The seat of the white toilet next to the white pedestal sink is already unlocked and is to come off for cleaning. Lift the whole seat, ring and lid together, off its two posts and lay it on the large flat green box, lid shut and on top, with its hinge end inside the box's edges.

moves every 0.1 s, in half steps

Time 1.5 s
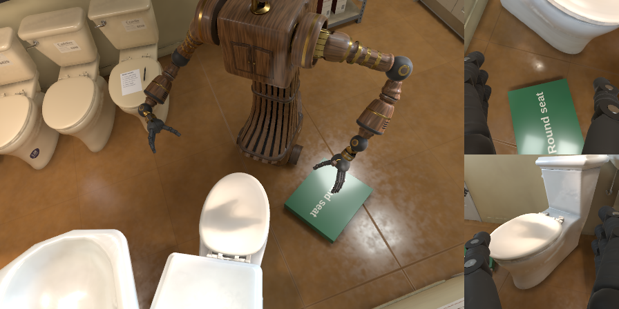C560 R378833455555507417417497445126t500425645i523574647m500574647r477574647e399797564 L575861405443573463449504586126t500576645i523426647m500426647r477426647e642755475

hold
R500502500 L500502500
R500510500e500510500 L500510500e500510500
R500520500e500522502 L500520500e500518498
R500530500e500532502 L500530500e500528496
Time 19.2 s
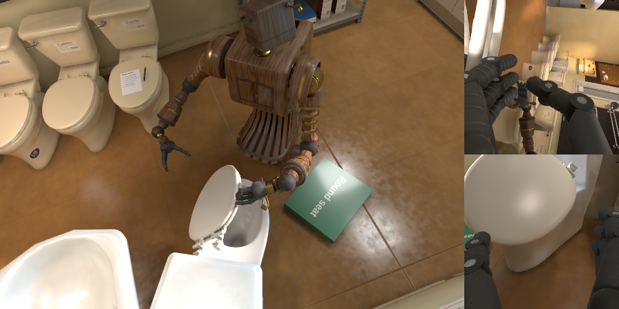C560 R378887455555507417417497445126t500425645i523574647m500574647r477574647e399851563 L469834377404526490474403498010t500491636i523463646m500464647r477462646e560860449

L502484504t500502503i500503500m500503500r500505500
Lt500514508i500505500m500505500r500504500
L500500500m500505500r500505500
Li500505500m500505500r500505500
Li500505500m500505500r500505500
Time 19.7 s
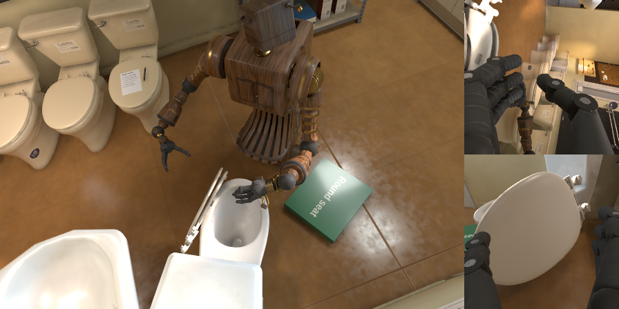C560 R378887455555507417417497445126t500425645i523574647m500574647r477574647e399851563 L469831377404526490474403498016t500504644i523469647m500470647r477469646e560860448

Li500505500m500505500r500505500
Li500505500m500505500r500505500
Li500505500m500505500r500505500
Li500505500m500505500r500504500
Li500505500m500505500r500504500
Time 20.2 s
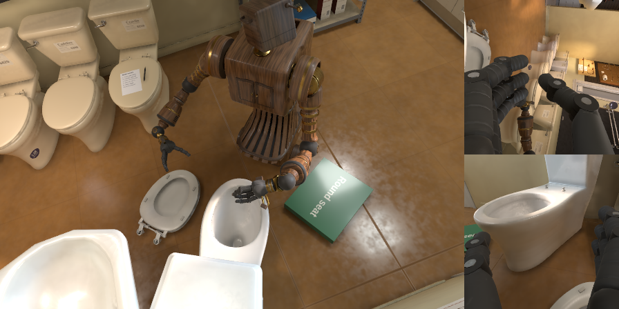C560 R378887455555507417417497445126t500425645i523574647m500574647r477574647e399851563 L469831377404526490474403497010t500505645i523476647m500477647r477476646e560860448

Li500505500m500505500r500504500
Li500505500m500505500r500504500
Li500505500m500505500r500504500
Li500505500m500505500r500504500
Li500505500m500505500r500504500
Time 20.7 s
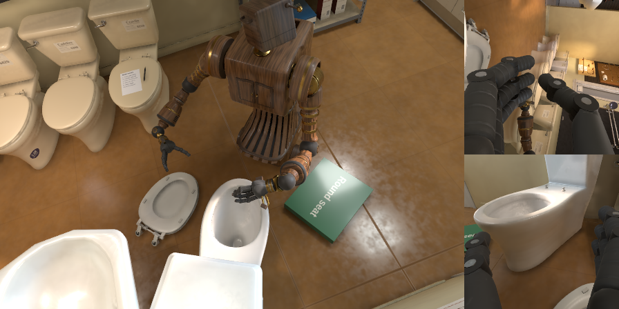C560 R378887455555507417417497445126t500425645i523574647m500574647r477574647e399851563 L469831377404526490474403497003t500505645i523483647m500484647r477482646e560860448

Li500505500m500505500r500504500
Li500505500m500505500r500504500
R498504502504498504500t500508500i500492500m500492500r500492500 L514502500498504500500t500515500i500496500m500495500r500498500
R495512507509496509500t500507501i500499500m500499500r500499500 L538508498496510502500t500519500i500486500m500485500r500489500
R493516511512496515500t500510503i500495501m500495501r500495501 L563516497496514502500t500523500i500480500m500477500r500482500
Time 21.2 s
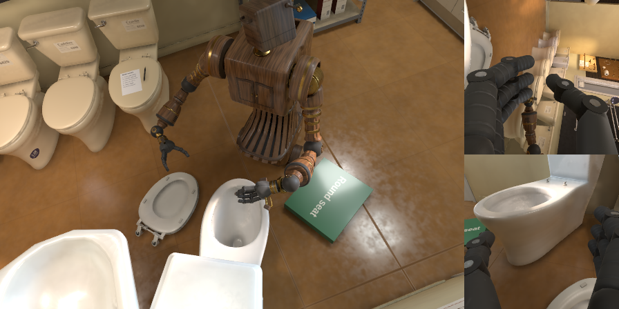C560 R378889456556513418418495443121t500431646i523570647m500570647r477570647e398851564 L474833377404526494474403501021t500518645i523479647m500479647r477479646e565859447

R490522513516494520500t500502499i500496499m500496499r500496499 L579520497496516504500t500526500i500476500m500474500r500480501
R490526513520492522500i500496500m500496500r500496500 L589522498498518504500t500526500i500479500m500479500r500479500
R488526515519492524500t500500498i500497499m500497499r500497499 L595524499499518506500r500485500
R488528517519490526500t500501499i500498500m500498500r500498500 L599522499501516508500t500512499
R488528519521490527500t500502501 L599524499505514509500
